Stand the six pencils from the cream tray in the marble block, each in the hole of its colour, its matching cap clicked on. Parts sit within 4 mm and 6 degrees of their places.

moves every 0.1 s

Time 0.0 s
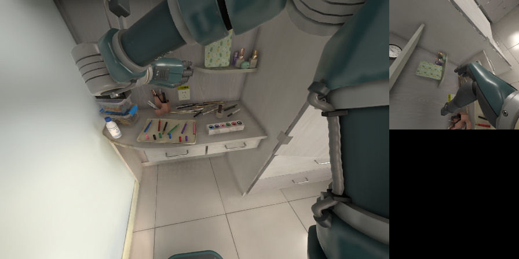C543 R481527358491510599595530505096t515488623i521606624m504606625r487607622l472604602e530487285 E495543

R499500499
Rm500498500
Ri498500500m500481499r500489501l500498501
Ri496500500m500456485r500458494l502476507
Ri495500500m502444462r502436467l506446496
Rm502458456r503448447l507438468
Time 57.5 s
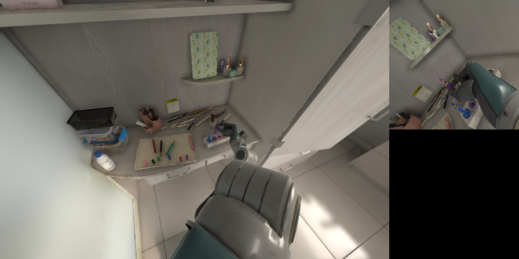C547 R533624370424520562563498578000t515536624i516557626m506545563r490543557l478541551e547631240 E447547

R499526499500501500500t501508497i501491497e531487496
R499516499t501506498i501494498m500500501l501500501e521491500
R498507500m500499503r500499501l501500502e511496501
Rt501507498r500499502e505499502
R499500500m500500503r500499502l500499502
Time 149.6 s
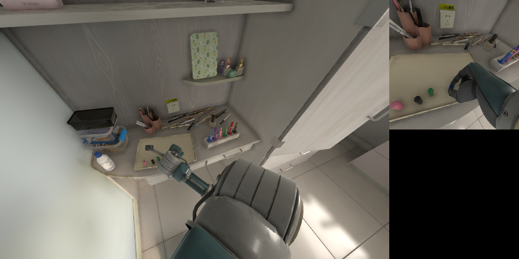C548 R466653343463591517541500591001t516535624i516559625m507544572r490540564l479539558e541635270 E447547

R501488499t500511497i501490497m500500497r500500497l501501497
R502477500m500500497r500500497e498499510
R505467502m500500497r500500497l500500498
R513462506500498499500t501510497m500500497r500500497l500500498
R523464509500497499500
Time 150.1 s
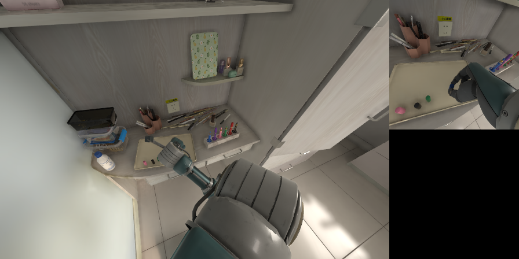C548 R470639345463592516539500592001t515536624i516559625m507544567r490540559l479539554e540635275 E447547

R534468514500496500500m500500497r500501498l500501498
R542474518500496500500e532489513
R549478521500495500500m500500497r500501498
R553480523500494500500
R554481523500494500500m500501498r500501499l500501499
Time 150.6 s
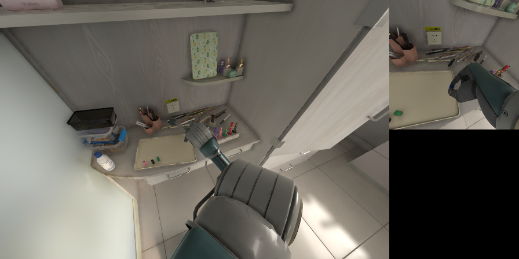C548 R490627354462592513532500595001t515536624i516559625m507544564r490541557l479540552e555629280 E447547

R554481523501494500500
R551482522501494500500
R548485521500495500500r499501499l500501499
R540493518500495500500
R532500514500496500500e517490494
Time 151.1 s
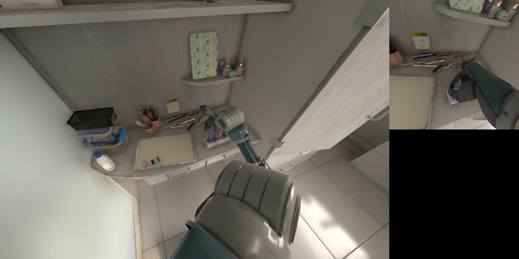C548 R517620366461592508521500598001t515536624i516559625m507545563r490542556l478542551e569621279 E447547

R523503509501496500500
R515503506501497500500
R507502503
R502501501500499500500
hold
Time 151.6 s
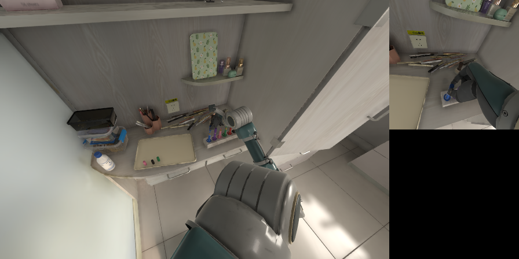C548 R523621368460591507516500599001t515536624i516559625m507545563r490542556l478542551e573619277 E447547

hold
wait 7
R499500499t503517494i503483494m500500501r500501501l501499501
R499502499501500499500t504527488i505474488
R499503499t504528487i505473487r500501500
R499504499t503528487i505473487m500500499
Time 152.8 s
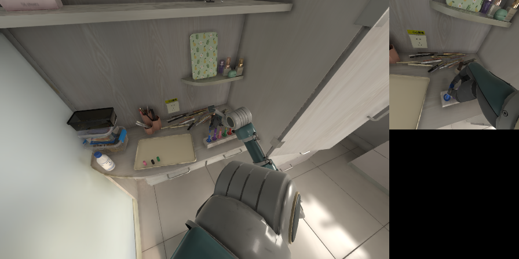C548 R523622368461592508517499599000t516537624i516558625m507545564r490543557l478541551e573619277 E447547

R499505499l500501499
R499506499
R499506500
R500505500
R500505499
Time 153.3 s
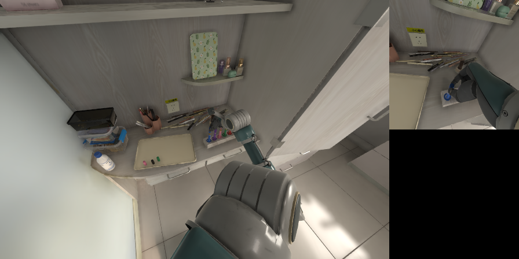C548 R522625368461592508516499599000t516537624i516558625m507545563r490543556l478542551e572620275 E447547

R500505499
R499505499
R499505499
R499505499
R499505499
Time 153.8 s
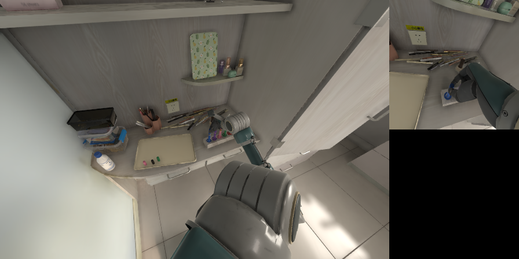C548 R523628368461592508516499599000t516537624i516558625m507545563r490543556l478542551e571621273 E447547

R499505499
R500506499
R500505500
R500505499
hold
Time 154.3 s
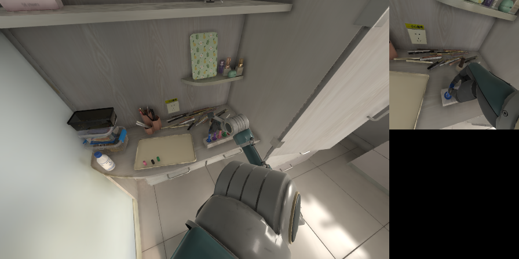C548 R523630369461592508516498599000t516537624i516558625m507545563r490543556l478542551e571621272 E447547

R499504499
R499500500500500500500
hold
hold
hold
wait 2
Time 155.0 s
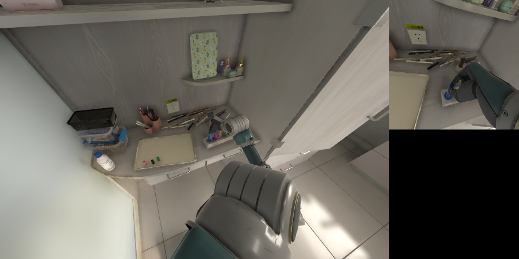C548 R523630369461592509516498599000t516537624i516558625m507545563r490543556l478542551e571621272 E447547

Rt501518493i503481492
R500501499499499500500t500504499i501495499
Rt500499500i500501500
Rt500499500i500502500
R499501499t500499500i500502500
Rt500498500i500502500
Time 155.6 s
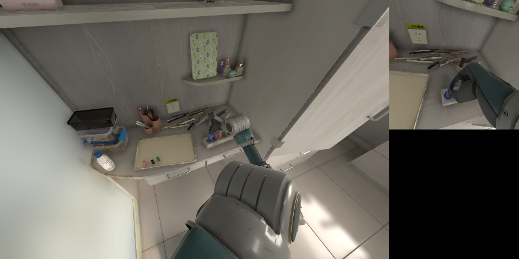C548 R523630368461592507515499599004t516535624i516561625m507545563r490543556l478542551e571621273 E447547

R499499499t500492500i500507500m500500502r500499502l500499501
R500496499t499491500i499507500m500497504r500500504l501497503
R503488498t499494500i499504500m500500505r500499504l500499504
R504482496500501500500m499500506r500498507l501498504
R498483493m499500506l500499506
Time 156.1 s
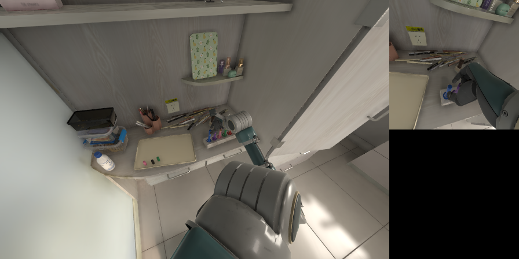C548 R524625367461592508516499599014t515526624i515568625m506544569r490541562l478540555e572620273 E447547

R487489490500500500500m499500505
R473498487500498499500m500499503r500500502l500500503
R460506484500497500500m500500502
R450512480500497500500m500500502r500500501
R444515478500497500500
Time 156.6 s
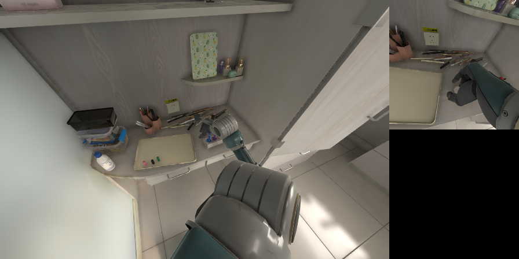C548 R509626361461592506513499599014t515526624i515568625m506543573r490540565l478539559e568623275 E447547

R442515477500497500500
R441515477500497500500
R442515477499497500500e470513505
R442516477499497500500e469513504
R444515478500497501500e467512501
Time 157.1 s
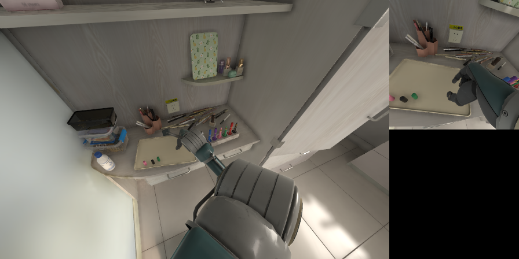C548 R479634349460592504508499600014t515526624i515567625m506543574r490540566l478539559e553631277 E447547

R447515479500497501500e467511498
R454518482500497500500e472509496
R462521485500497500500e478507495
R472517489e485504495
R481511492500498501500
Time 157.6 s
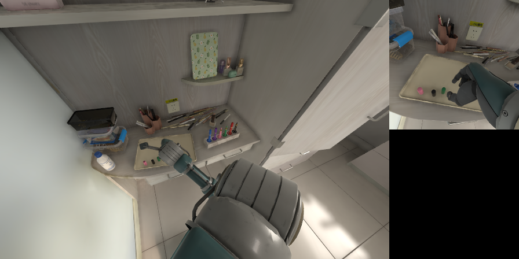C548 R456644341460592502504499600014t515526624i515567625m506543574r490540566l478539559e539635275 E447547

R491505496
R497502497
hold
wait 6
R501499499
hold
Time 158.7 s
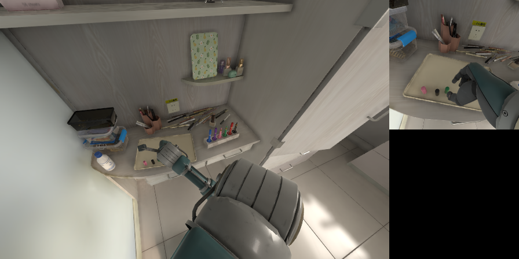C548 R454645340459591501503500600014t515526624i515567625m506543574r490540566l478539559e538635274 E447547

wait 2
R500501499
R498503499
R497508499
R495513499
R495515499e502500502
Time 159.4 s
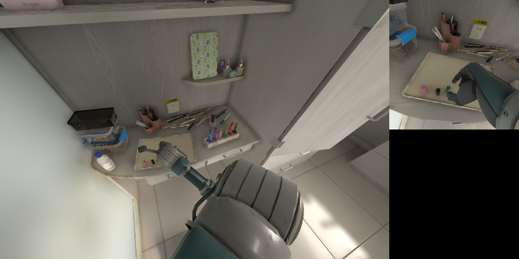C548 R453648341459591501503500600014t515526624i515567625m506543574r490540566l478539559e538635273 E447547

R496513499t500502500i500497500e504499506
R497509499500500500500t500504500i500495500e504499505
R498506499t500504500i500495500e501499501
Rt500504500i500495500
Rt500504500i501495500
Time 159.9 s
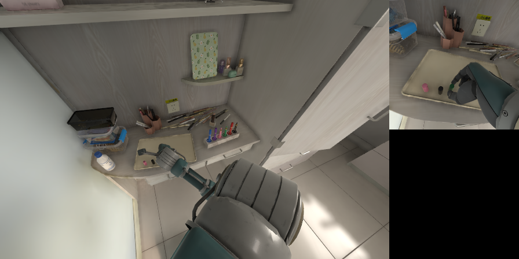C548 R452653341459591501503500600008t515530624i515562626m506543574r490540566l478539559e539635274 E447547

Ri501494500
Rt500504500i501494500
Rt500504500i500494500
Rt500503499i500496498
Rt501507497i501492496m500500498r500500498l501500498
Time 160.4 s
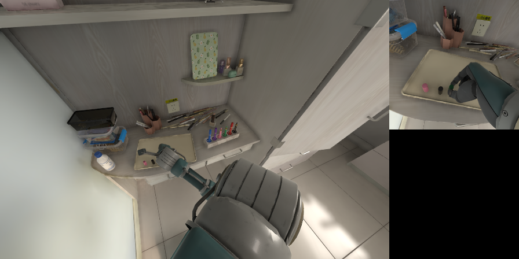C548 R452653341459591501503500600003t515533625i516557626m506543574r490540566l478539559e539635274 E447547

Rt501511496i502490495m500500497r500500497
R500499499l501501497
R500494499m500500497r500500497
R501487499i501491497m500500497r500500497l501501498
R503476500m500500497l500500498
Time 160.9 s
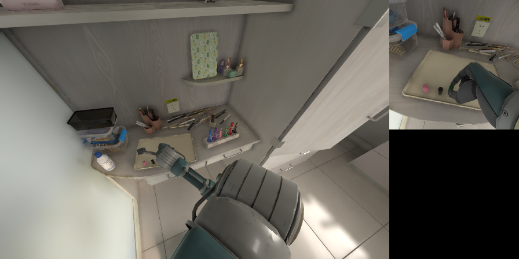C548 R452651341459591501503500600002t515533624i516556625m506544570r490540562l479540556e538635275 E447547

R506466501m500500497r500500497l500500498
R515462505
R525464509500501500500m500500497r500501497l500501498
R537471514500502499500
R546477518500502499500m500500497r500501498l500501498e528490511
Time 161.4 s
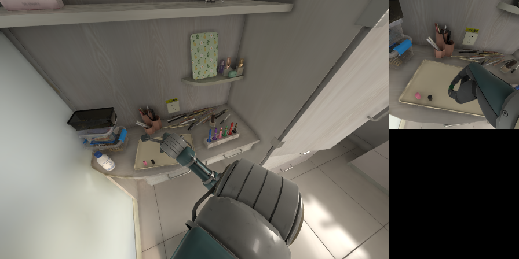C548 R462634345460591502504500600002t515534624i516557625m506544566r490541558l478541553e541633281 E447547

R552481520500502500500e536488507
R555483521500502500500
R557483522500502500500m500501498r499501499l500501499
R557483522500502500500
R557483522500502500500
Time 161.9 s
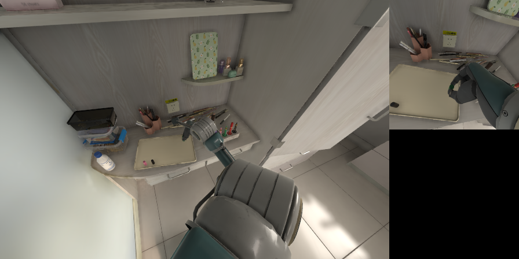C548 R487625355460591503507500600002t515534624i516557625m506544563r490542557l478542551e558627282 E447547

R557484522500503500500
R557484523
R556484523500502500500
R556484523500503500500
R556484522
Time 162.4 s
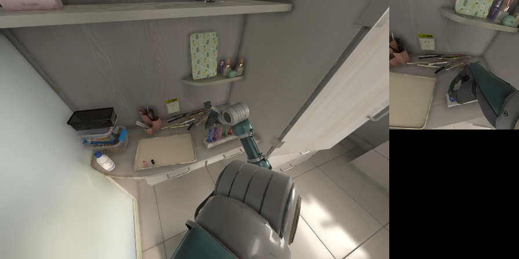C548 R517617367459591504511501599002t515534624i516557625m506545563r490542556l478542551e569621282 E447547

R554485521501503499500
R550488519
R541496516500502500500
R533506513500502500500
R523516509
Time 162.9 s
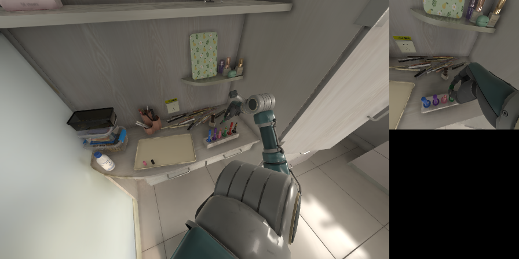C548 R543613378459591506515501599002t515534624i516557625m506545563r490542556l478542551e574616284 E447547

R515522506500502499500
R506519502
R501513500
R499506499
hold
